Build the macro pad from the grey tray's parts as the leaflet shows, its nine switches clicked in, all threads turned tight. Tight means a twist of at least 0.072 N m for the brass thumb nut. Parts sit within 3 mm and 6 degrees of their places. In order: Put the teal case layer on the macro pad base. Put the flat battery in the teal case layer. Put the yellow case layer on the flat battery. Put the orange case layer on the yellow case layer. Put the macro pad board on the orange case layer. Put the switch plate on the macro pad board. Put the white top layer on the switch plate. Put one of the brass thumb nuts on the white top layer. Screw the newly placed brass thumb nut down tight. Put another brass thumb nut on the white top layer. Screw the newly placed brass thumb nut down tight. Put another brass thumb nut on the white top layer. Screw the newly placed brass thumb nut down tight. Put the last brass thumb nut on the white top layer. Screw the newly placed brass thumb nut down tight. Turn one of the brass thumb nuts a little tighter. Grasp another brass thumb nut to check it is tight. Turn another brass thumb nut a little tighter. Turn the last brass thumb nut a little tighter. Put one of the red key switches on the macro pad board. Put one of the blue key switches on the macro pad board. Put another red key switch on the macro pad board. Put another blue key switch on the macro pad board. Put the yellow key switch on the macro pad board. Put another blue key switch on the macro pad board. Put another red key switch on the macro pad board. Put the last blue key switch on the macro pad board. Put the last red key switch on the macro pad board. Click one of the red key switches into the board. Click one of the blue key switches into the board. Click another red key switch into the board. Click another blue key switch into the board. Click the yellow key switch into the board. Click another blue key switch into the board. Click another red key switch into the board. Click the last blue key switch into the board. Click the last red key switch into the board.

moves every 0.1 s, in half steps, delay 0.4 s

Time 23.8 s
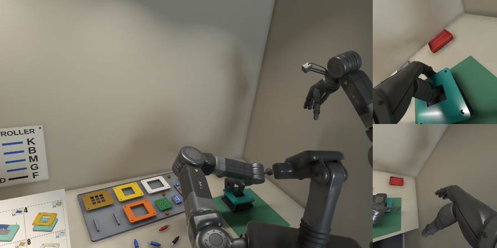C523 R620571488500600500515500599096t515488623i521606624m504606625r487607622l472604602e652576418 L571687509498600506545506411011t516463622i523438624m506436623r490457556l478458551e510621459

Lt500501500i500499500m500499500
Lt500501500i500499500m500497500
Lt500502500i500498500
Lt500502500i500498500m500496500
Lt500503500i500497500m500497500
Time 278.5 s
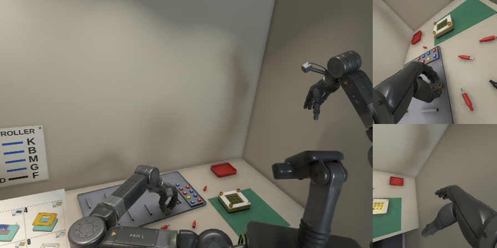C523 R620571488500600500515500599096t515488623i521606624m504606625r487607622l472604602e652577418 L495685474500600500431500428022t515472624i524434625m506435625r490460566l479461560e446643388

L503500499
hold
hold
hold
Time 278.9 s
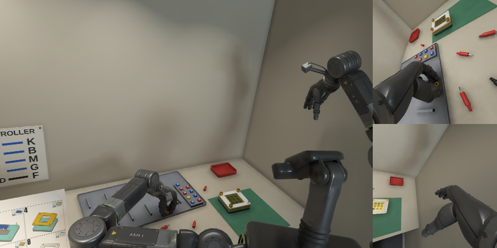C523 R620571488500600500515500599096t515488623i521606624m504606625r487607622l472604602e652577418 L495690474499600500431499428022t515472624i524434625m506435625r490460566l479461560e446643388

hold
hold
L503498499
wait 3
Lt500495500i500505500m500504500
hold
Lt500495500i500505500m500504500
Lt500495500i500505500m500504500
Lt500495500i500505500m500504500
Lt500495500i500506500m500505500
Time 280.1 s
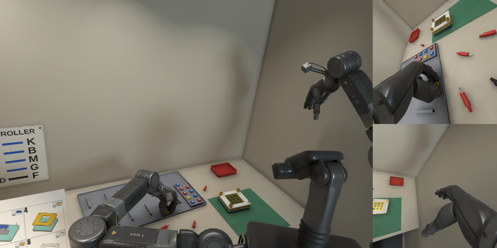C523 R620571488500600500515500599096t515488623i521606624m504606625r487607622l472604602e652577418 L495690474500600500431500428021t515471624i524435625m506435625r490460566l479461560e446643388

Lt500500499i500501499m500505500
Lt500496499i499503499m500501500
Lt501491498i499504499m500501499r500500499l500500499
Lt501486496i499506498m500502498r500500497l501500497
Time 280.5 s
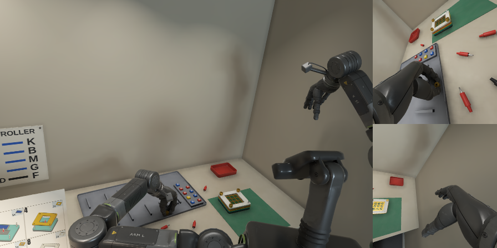C523 R620571488500600500515500599096t515488623i521606624m504606625r487607622l472604602e652577418 L495690474500600500431500428010t515466625i524441626m506441625r490460566l479461560e446643388

Lt502486496i499507498m500504498
Li498508497m500505497r500500497l501499497
Lr500500497l501500497
hold
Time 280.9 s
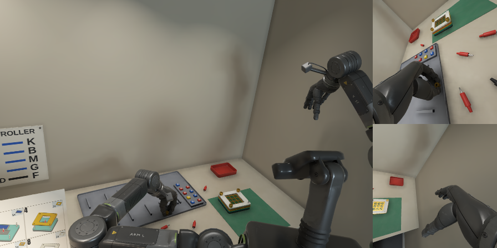C523 R620571488500600500515500599096t515488623i521606624m504606625r487607622l472604602e652577418 L495690474499600500431500428009t514466625i524442626m506443626r490460566l479461560e446643388

Lt502487496r500500497l500500498
hold
L501496498r500499497l500500498
L501490498
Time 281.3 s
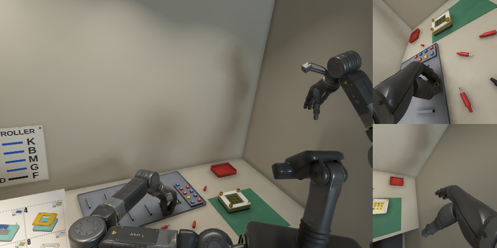C523 R620571488500600500515500599096t515488623i521606624m504606625r487607622l472604602e652577418 L495690474500600500431500428007t514464625i524443626m506443625r490460562l479460556e446643388

L503484499r500499498l500499498
L504476499
L511466499500496500500
L520456502500490500500r500499499l500499499
L542450507500478500500
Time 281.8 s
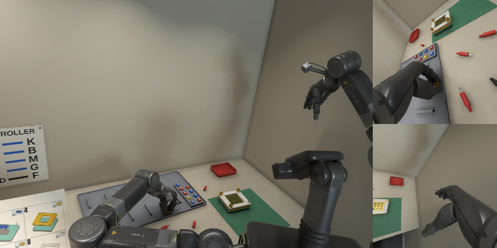C523 R620571488500600500515500599096t515488623i521606624m504606625r487607622l472604602e652577418 L495689474500600500431499428007t514464625i524443626m506442625r490459558l479461553e446643388

L565450512502466501500
L590464515500454500500t503487496r499499499l500499500
L605480520500444500500
L612492522500440500500
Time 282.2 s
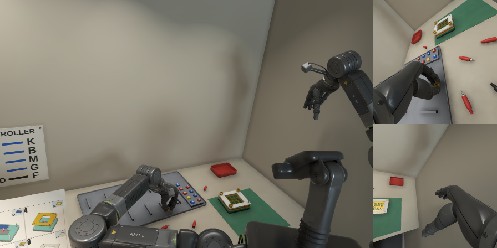C523 R620571488500600500515500599096t515488623i521606624m504606625r487607622l472604602e652577418 L497684474500600500433500426007t514464625i524443626m506442625r490459557l478459552e446642389

L613496520503438499500
L617496521503436499500
L617496521501434498500e608418644
L619496522501434498500e634426642
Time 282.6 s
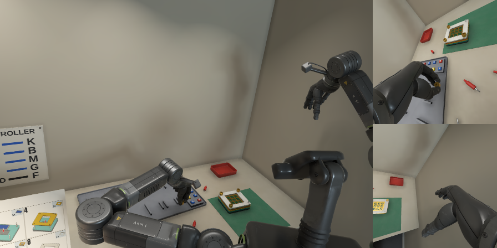C523 R620571488500600500515500599096t515488623i521606624m504606625r487607622l472604602e652577418 L513677478499600499457499410007t515465625i524443626m506443625r490457556l478458551e448634400

L616496523503436499500e652436624
L619498522503436499500
L617500521500436500500
L621498523500436500500
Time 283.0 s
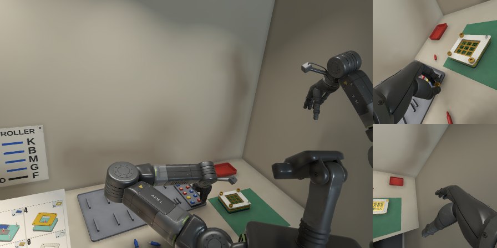C523 R620571488500600500515500599096t515488623i521606624m504606625r487607622l472604602e652577418 L535677483499600499499499400007t515465625i524443626m506443625r490457556l478458551e462618427

L619496522500436500500e670496553
L614498518503440499500
L604498517503444499500
L578502512502458501500
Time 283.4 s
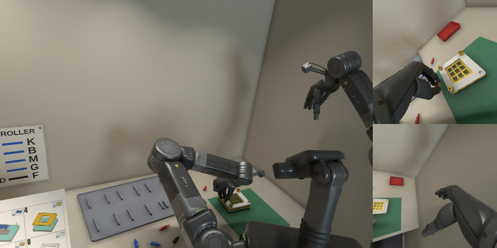C523 R620571488500600500515500599096t515488623i521606624m504606625r487607622l472604602e652576418 L558677488500600500542500409007t515465625i524443626m506443625r490457556l478458551e493609450

L550502507500472500500
L524502503501486498500
hold
hold
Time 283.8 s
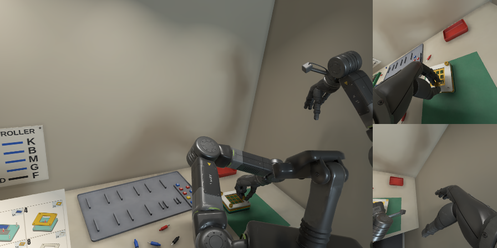C523 R621571488500600500515500599096t515488623i521606624m504606625r487607622l472604602e652576418 L580677492500600500575500434007t515465625i524443626m506443625r490457556l478458551e525610458

hold
hold
hold
hold
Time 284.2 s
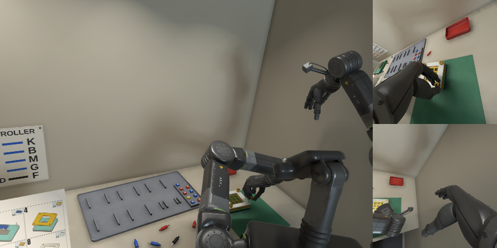C523 R621571488500600500515500599096t515488623i521606624m504606625r487607622l472604602e652576418 L587677494500600500583500445007t515465625i524443626m506443625r490457556l478458551e535613458

L496496499
hold
hold
hold
hold
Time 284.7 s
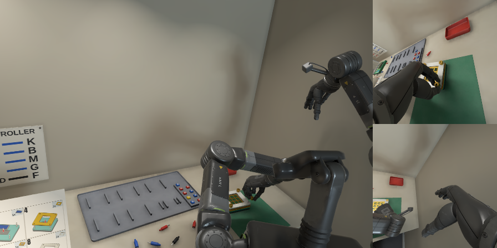C523 R621571488500600500515500599096t515488623i521606624m504606625r487607622l472604602e652576418 L587678494500600500583500444007t515465625i524443626m506443625r490457556l478458551e535613458

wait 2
L497500497
L492502498
L489506496503500499500
L485508495
L487510494
L491508495501500498500
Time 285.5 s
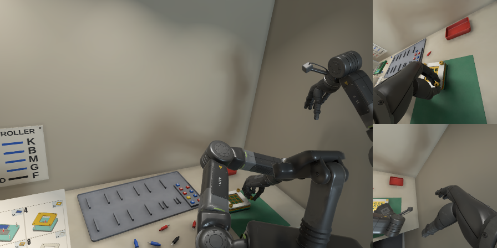C523 R621571488500600500515500599096t515488623i521606624m504606625r487607622l472604602e652576418 L587678494500600500583500444007t515465625i524443626m506443625r490457556l478458551e534612458

L495508496501502498500
L498508499501508498500
L498506499500520500500
L499508497500530500500e484494499
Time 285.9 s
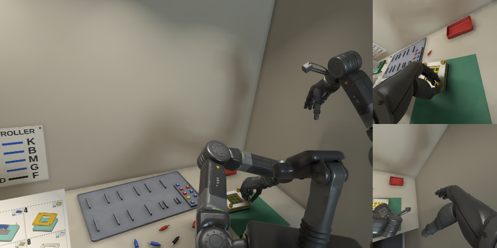C523 R621571488500600500515500599096t515488623i521606624m504606625r487607622l472604602e652576418 L584680493501600501583500444007t515465625i524443626m506443625r490457556l478458551e532613459

L498506499500536500500e476488497
L496502499500536500500t501487496m499503500
L497502497500530500500
L499502497500522500500
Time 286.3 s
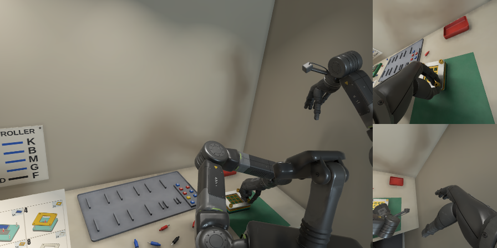C523 R621571488500600500515500599096t515488623i521606624m504606625r487607622l472604602e652576418 L584681493502600501578499437007t515465625i524443626m506443624r490457556l478458551e529614459

L498502499500514500500
hold
hold
Lt500490497i499506498m500501499
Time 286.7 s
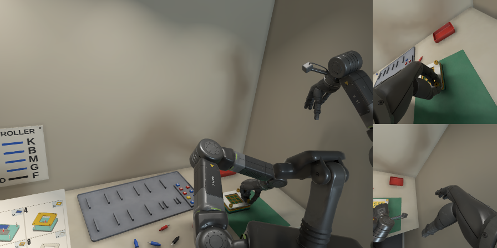C523 R621571488500600500515500599096t515488623i521606624m504606625r487607622l472604602e652576418 L584682493502600501563500422007t516465625i524443626m506444625r490457556l478458551e525612458

Lt500497499i500502499
Lt500501500i500499500m500499500
Lt500501500i500498500m500499500
Lt500501500i499498500m500498501
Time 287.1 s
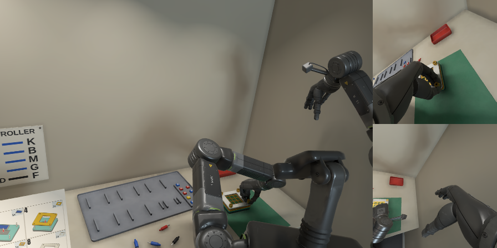C523 R621571488500600500515500599096t515488623i521606624m504606625r487607622l472604602e652576418 L584682493502600501559500419007t515465625i524443626m505444625r490457556l478458551e523612458

Lt500502500i500497500m500497500
L499498497t500505499i500494500m500494500r500501501l500501501
Li500496500r500501502l500500503
Lt500502500r500502506l500501504
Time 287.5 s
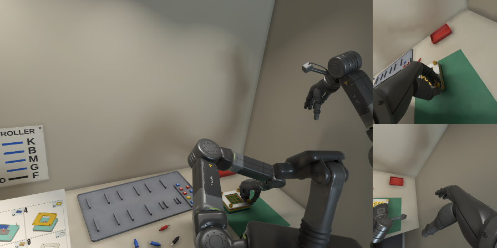C523 R621571488500600500515500599096t515488623i521606624m504606625r487607622l472604602e652576418 L584682493502600501559499419010t515467625i524441626m505443625r490457556l478458551e523612458

Lm501498501r500501504l501502506
L500498500500498500500t500499500r501502504
L500496515499496502500r501502503l501500502
L499496525498492506500r500501503l501500502
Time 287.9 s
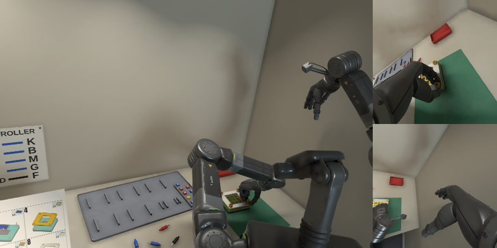C523 R621571488500600500515500599096t515488623i521606624m504606625r487607622l472604602e652576418 L584682493502600501559499419020t515471624i524436626m505437625r490458558l478458553e523612458

L497496516499490504500
L494498498499488502500t501496500
L489498488500488500500t501494499r500499501l500501501
L485498487500488500500t500493499r500499501
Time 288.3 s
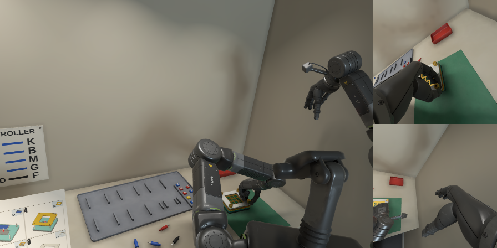C523 R621571488500600500515500599096t515488623i521606624m504606625r487607622l472604602e652576418 L584682495501600501560500420022t514472625i524436626m506436626r491461563l478460558e524612458

L482498490502488501500t500493499r500499501
L484498491502488501500t500492499
L496498478500488500500t501492498
L511498466500488500500t501492498
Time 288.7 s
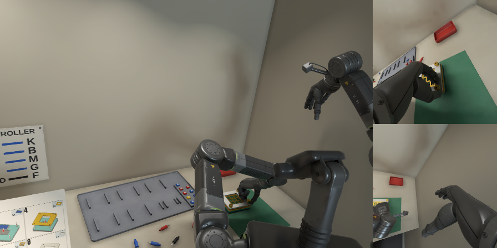C523 R621571488500600500515500599096t515488623i521606624m504606625r487607622l472604602e652576418 L583682495500600500566500425023t515474625i524436626m506436626r490460565l479461559e526613459

L516498476500490500500
L514498496500490500500t500502501
L516498509500488500500t500504501
L522498511500488500500
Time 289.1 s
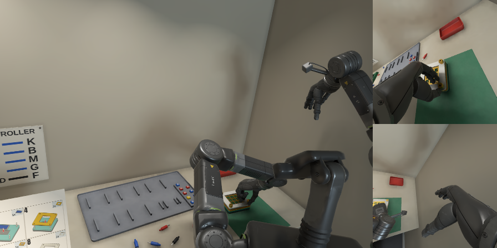C523 R621571488500600500515500599096t515488623i521606624m504606625r487607622l472604602e652576418 L581682492500600500572500431017t515468624i524436626m506436626r490460566l479461560e525613459

L518498516500490500500i500502499
L511498520500490500500t500501500i500503499
L509498518500490500500i500503499e525504499
L509498513500490500500i500501500m500502499
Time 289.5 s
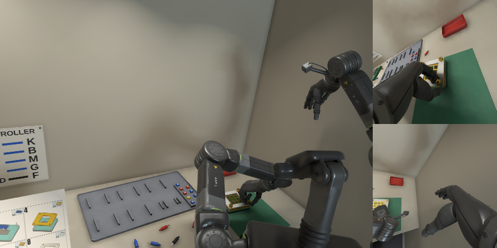C523 R620571488500600500515500599096t515488623i521606624m504606625r487607622l472604602e652576418 L584682491500600500578500437019t515469624i524434626m506436626r490460566l479461560e529613459

L490498512
L468498509i500499500
L466498500
L482496490
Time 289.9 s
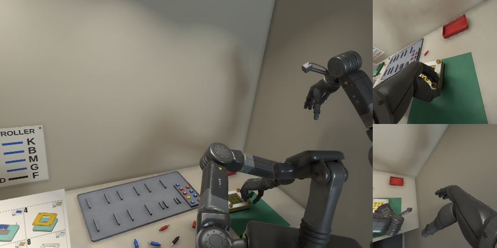C523 R620571488500600500515500599096t515488623i521606624m504606625r487607622l472604602e652576418 L587682495500600500582500443020t515470624i524437625m506434626r490460566l479461560e534615459

L490498484500498500500
L489498482t496496499
L484498485t495496499
L483498486t495495499
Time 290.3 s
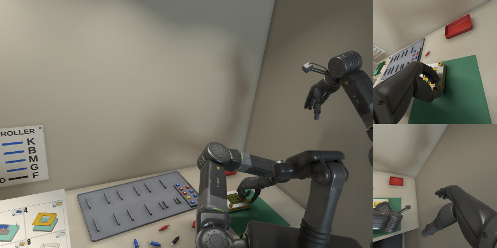C523 R621571488500600500515500599096t515488623i521606624m504606625r487607622l472604602e652576418 L583682496500600500583500444022t518473625i524436625m506436625r490460566l479461560e532615459

L498498479t496494498
L516498469t498493498
L519498479t500497499
L513498500t502501501
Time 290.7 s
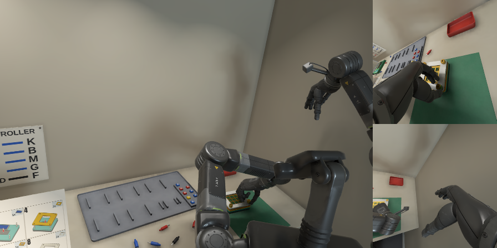C523 R621571488500600500515500599096t515488623i521606624m504606625r487607622l472604602e652576418 L582682493500600500583500445023t515474625i524436625m506436625r490460566l479461560e530614459

L514498510
L519498512t502502501e523502499
L516498515i499502500e521500498
L511496520i499504500
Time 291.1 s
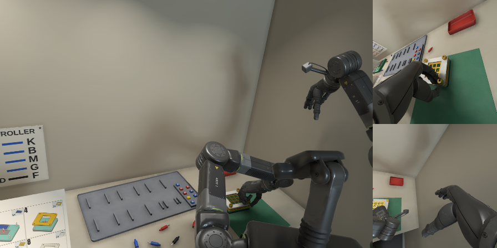C523 R621571488500600500515500599096t515488623i521606624m504606625r487607622l472604602e652576418 L583682490500600500583500445017t513468623i524435625m506436625r490460566l479461560e531614459

L509496519
L509498513i500501500
L490500512
L468498509i500499500
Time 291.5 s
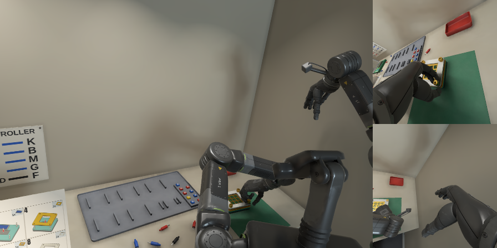C523 R620571488500600500515500599096t515488623i521606624m504606625r487607622l472604602e652576418 L586682493500600500583500445020t515470624i524435626m506435626r490460566l479461560e534614459

L466498500
L482496490
L490498484
L489498482t496497499
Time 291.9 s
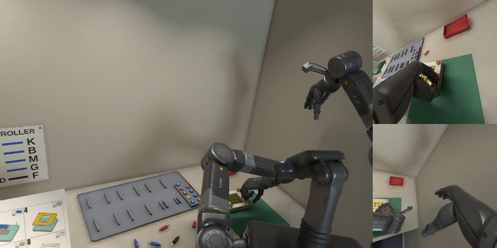C523 R621571488500600500515500599096t515488623i521606624m504606625r487607622l472604602e652576418 L586682496500600500583500445019t515470624i523437626m506436625r490460566l479461560e535615459

L484498485t495496499
L483498486t494495499
L498498479t496494499
L514498469t498494499
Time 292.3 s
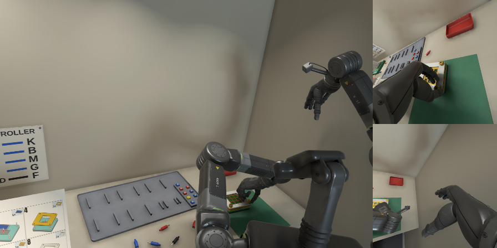C523 R621571488500600500515500599096t515488623i521606624m504606625r487607622l472604602e652576418 L583682495500600500583500445022t519473625i523436626m506436625r490460566l479461560e531614459

L519498472t500497499
Lt502501500
hold
hold
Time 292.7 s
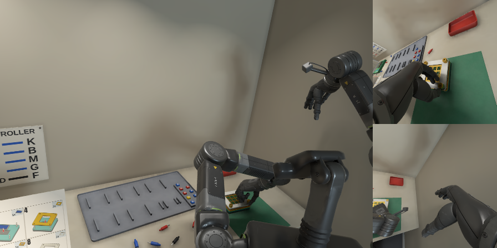C523 R620571488500600500515500599096t515488623i521606624m504606625r487607622l472604602e652576418 L582682491500600500583500445019t513470624i523436626m506436625r490460566l479461560e529614459

Li500502499
hold
L501498496
Li500503499
hold
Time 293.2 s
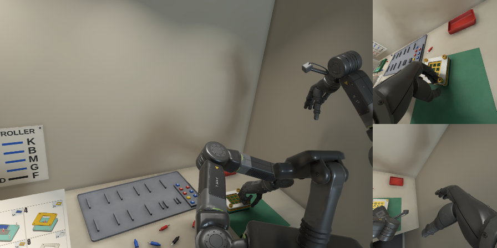C523 R620571488500600500515500599096t515488623i521606624m504606625r487607622l472604602e652576418 L583682489500600500583500445019t515470624i523435626m506436625r490460566l479461560e531614459

hold
L503498505e507494498
L505496512i500504500e509496499
L512496514
L519498512
L518498516i500505499
L512498521
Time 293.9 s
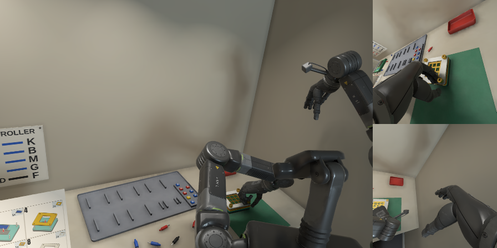C523 R620571488500600500515500599096t515488623i521606624m504606625r487607622l472604602e652576418 L584682489500600500583500445019t515470624i524435625m506436625r490460566l479461560e531614459

L511498518i499505498
L510498514i500500499
L490498512i500497500
L469498511i500497501m500504499
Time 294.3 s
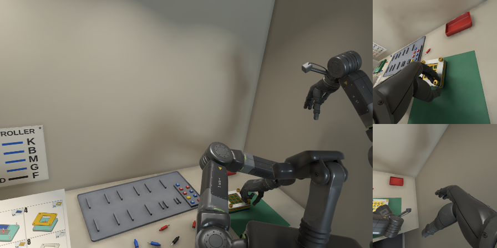C523 R620571488500600500515500599096t515488623i521606624m504606625r487607622l472604602e652576418 L586682493500600499583500445019t515470624i524437626m506435626r490460566l479461560e534614459

L468498501i500498501
L482498490m500501500
L491498482m500499500
L489498482
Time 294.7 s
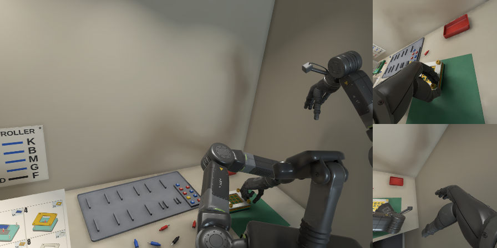C523 R621571488500600500515500599096t515488623i521606624m504606625r487607622l472604602e652576418 L586682496500600500583500445018t515470624i524438625m506436625r490460566l479461560e535615459

L484498485t496497499
L485498487t496496499
L500498479t496495499
L516498469t498495499e515496498
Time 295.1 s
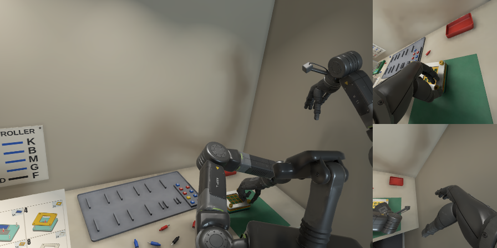C523 R621571488500600500515500599096t515488623i521606624m504606625r487607622l472604602e652576418 L583682494500600500583500445021t518473625i524436625m506437625r490460566l479461560e531615459

L519498481t500498500e518494497
L513498500t502501500
L514498510
L519500512
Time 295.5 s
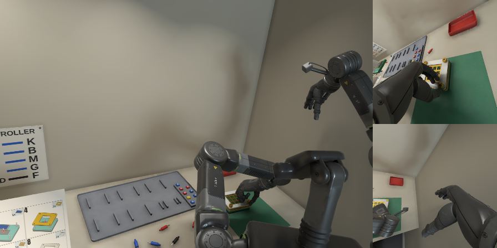C523 R620571488500600500515500599096t515488623i521606624m504606625r487607622l472604602e652576418 L582682491500600500583500445019t513470624i524436625m506436625r490460566l479461560e529614459

L518498516
L512498521i499504499
L511496518i499504499
L510498514i500501500
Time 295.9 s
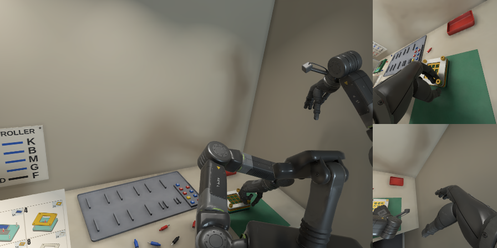C523 R620571488500600500515500599096t515488623i521606624m504606625r487607622l472604602e652576418 L585682491500600500584500445020t515470624i524434626m506436625r490460566l479461560e532614459

L490498512i500499500m500503499
L468498509m500504499
L466498500
L482498490m500501500
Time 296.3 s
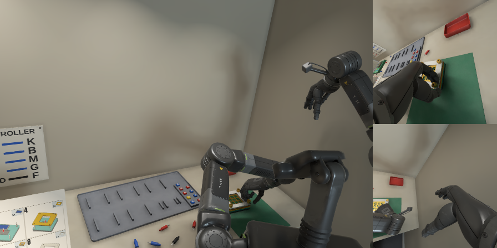C523 R620571488500600500515500599096t515488623i521606624m504606625r487607622l472604602e652576418 L587682495500600500583500445020t515470624i523437625m506433626r490460566l479461560e535615459

L490498484t499498500m500499500
L489498482t497497500
L486498485t496497500
L485498487t496495499
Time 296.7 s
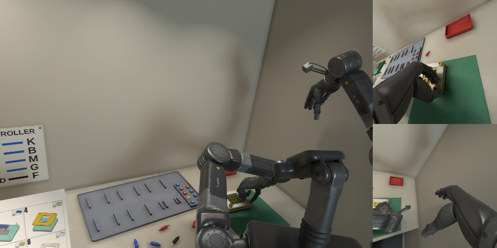C523 R621571488500600500515500599096t515488623i521606624m504606625r487607622l472604602e652576418 L583682496500600500583500444021t517472624i523436625m506437625r490460566l479461560e532615459

L499498477t497494499
L516498469e518492497
L521498479e518494497
L515498500t501501500
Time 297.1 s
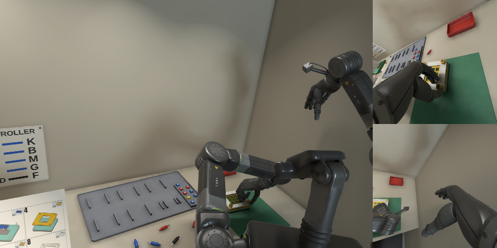C523 R621571488500600500515500599096t515488623i521606624m504606625r487607622l472604602e652576418 L582682493500600500583500445023t516474625i523436625m506436625r490460566l479461560e530614459

L514498510
L519498512i500502500
L516498515t501501500
L511498520i500505499
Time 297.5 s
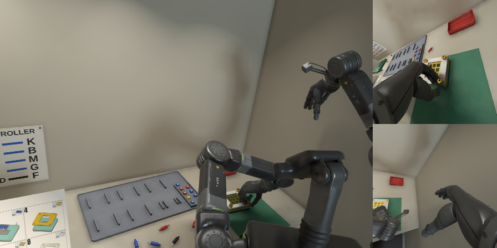C523 R621571488500600500515500599096t515488623i521606624m504606625r487607622l472604602e652576418 L584682489500600500583500445018t514468624i523435625m506436625r490460566l479461560e531613459

L509498518m500501500
L510498514i500501500
L490498512i500499500m500503500
L470498510
